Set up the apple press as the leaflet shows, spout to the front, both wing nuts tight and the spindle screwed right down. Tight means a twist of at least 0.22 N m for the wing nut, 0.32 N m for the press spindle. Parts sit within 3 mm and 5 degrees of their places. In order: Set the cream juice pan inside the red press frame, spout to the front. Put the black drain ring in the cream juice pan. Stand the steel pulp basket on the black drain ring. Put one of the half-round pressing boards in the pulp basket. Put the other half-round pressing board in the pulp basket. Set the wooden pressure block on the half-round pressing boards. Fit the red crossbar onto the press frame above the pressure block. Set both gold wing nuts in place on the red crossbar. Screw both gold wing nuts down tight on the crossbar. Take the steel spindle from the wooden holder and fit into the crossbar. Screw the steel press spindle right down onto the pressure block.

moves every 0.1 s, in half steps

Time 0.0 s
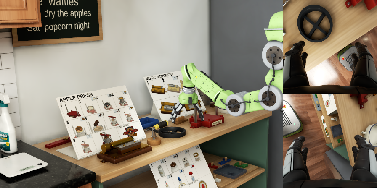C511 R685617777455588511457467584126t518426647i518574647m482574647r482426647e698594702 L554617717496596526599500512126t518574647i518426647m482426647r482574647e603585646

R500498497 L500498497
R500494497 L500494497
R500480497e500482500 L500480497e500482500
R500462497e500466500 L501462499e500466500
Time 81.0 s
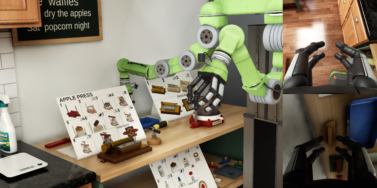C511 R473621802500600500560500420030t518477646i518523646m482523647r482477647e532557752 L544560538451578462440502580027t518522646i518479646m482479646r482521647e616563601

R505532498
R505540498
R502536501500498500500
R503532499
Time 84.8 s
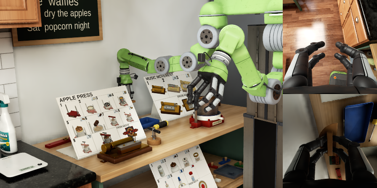C511 R473604802500600501561501421007t518489646i518512646m482511647r482488646e532553752 L544560538451578462440502580027t518522646i518479646m482479646r482521647e616563601

R503380499
R500380496
R499380488i500465477r500538476
R490386473
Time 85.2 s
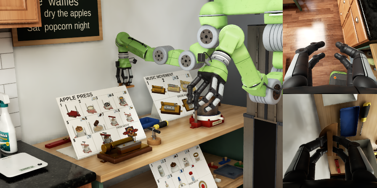C511 R473580801500600500561501421007t518489646i518512646m482511647r482488646e530539752 L544560538451578462440502580027t518522646i518479646m482479646r482521647e616563601

R481394456
R468414435498504499500
R459434417498510499500
R454460404498514499500
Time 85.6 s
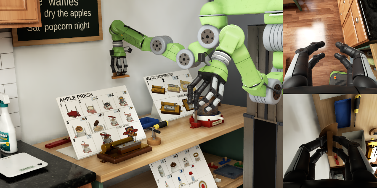C511 R465564787500600500557500418007t518489646i518512646m482511647r482488646e527526747 L544560538451578462440502580027t518522646i518479646m482479646r482521647e616563601

R449478400500516500500
R448494397498518499500e472490450
R448500397498518499500e469504453 Le500498500
R449500400500520500500e469502453
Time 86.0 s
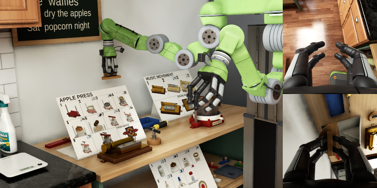C511 R454563766500600500547500412007t518489646i518512646m482511647r482488646e522523736 L543560538451578462440502580027t518522646i518479646m482479646r482521647e616563601

R450502398500522500500e470496451
R448502397499524502500e467494452
R450504398499524502500e464498453
R452502394499526502500e465494451
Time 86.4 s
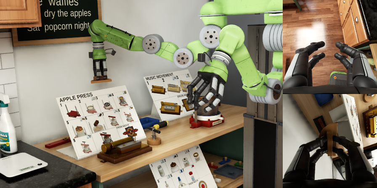C511 R443565745501600500531500405007t518489646i518512646m482511647r482488646e515522726 L544560538451578462440502580027t518522646i518479646m482479646r482521647e616563601

R456500394500526500500e468490450
R461502392499528502500e469496448
R468502391499528502500e476498447
R476502388499530502500e483494446
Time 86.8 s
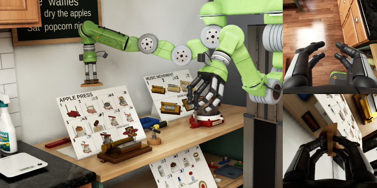C511 R435566723501600500511500401007t518489646i518512646m482511647r482488646e510521716 L543560538451578462440502580027t518522646i518479646m482479646r482521647e616563601

R484500387499530502500e486496443
R493502385499530502500e493504442
R504504385500530500500e500504443
R515504386500532500500e507508442
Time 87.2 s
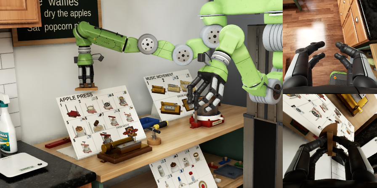C511 R433567699500600500489500401007t518489646i518512646m482511647r482488646e508521704 L543560538451578462440502580027t518522646i518479646m482479646r482521647e616563601

R524504386500532500500e511516441 Le496498498
R535504389499532502500
R545500391500532500500e529512447
R555502398498532499500e535514452
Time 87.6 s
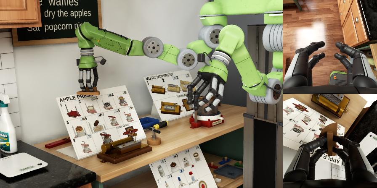C511 R440568676500600501467500406007t518489646i518512646m482511647r482488646e513524692 L543560538451578462440502580027t518522646i518479646m482479646r482521647e616563601

R563504401498532499500e539514454
R569504406498532499500e543518458
R575502409499532497500e545516459
R579504413499532497500e546518462
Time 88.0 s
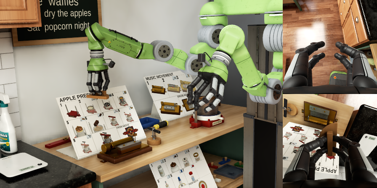C511 R454569657499600500446499416007t518489646i518512646m482511647r482488646e523528684 L544560538451578462440502580027t518522646i518479646m482479646r482521647e616563601

R582504417501532498500i500464476e551510466
R585504420501530498500e554510469
R588502424499530497500e552508473
R591504427499528497500e553510476
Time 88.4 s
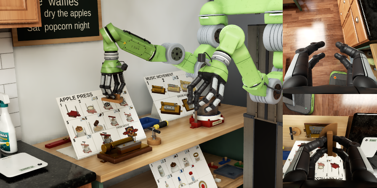C511 R471570641499600500429499429007t518489646i518512646m482511647r482488646e534531678 L544560538451578462440502580027t518522646i518479646m482479646r482521647e616563601

R592502428499528497500e552508478
R593504431501528498500e550510477
R593504431501526498500e544514476 Le496500498
R593504431499524497500e543510478
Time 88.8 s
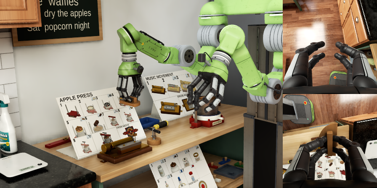C511 R490570626499600500417499444007t518489646i518512646m482511647r482488646e545534673 L544560538451578462440502580027t518522646i518479646m482479646r482521647e616563601

R593502431499524497500e539508476 Le498498499
R593502432501524498500e538506474 Le498496499
R592502432500522500500e535506472 Le498496499
R592504430498520499500e537500473
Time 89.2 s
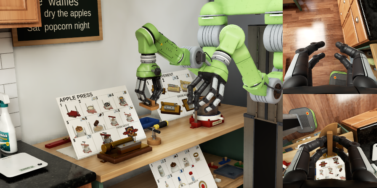C511 R506571613499600500410500456007t518489646i518512646m482511647r482488646e554535668 L544560538451578462440502580027t518522646i518479646m482479646r482521647e616562601

R593506430499518497500e535498472
R592512432499516497500e532504468
R587520434500514500500
R577534443500510500500
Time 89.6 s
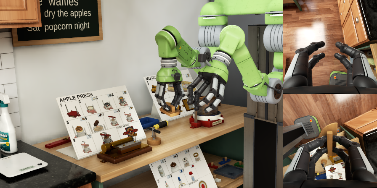C511 R527575597500600501405500468007t518489646i518512646m482511647r482488646e561536662 L544560538451578462440502580027t518522646i518479646m482479646r482521647e616562601

R562540456498506499500
R537530477
hold
hold
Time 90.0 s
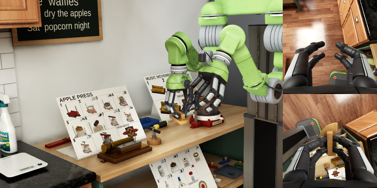C511 R534580592500600500405500470007t518489646i518512646m482511647r482488646e565539660 L544560538451578462440501580027t518522646i518479646m482479646r482521647e616562601

hold
hold
hold
R501500503
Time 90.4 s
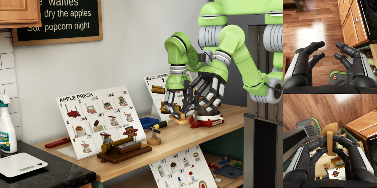C511 R533580593500600500405500470007t518489646i518512646m482511647r482488646e565540660 L544560538451578462440501580027t518522646i518479646m482479646r482521647e616562601

R499500506
hold
hold
hold
hold
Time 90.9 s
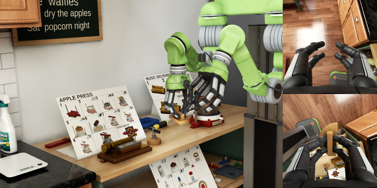C511 R533580593500600500405500470007t518489646i518512646m482511647r482488646e564540660 L544560538451578462440501580027t518522646i518479646m482479646r482521647e616562601

R508518497
R512538492
R511544496
R506534501
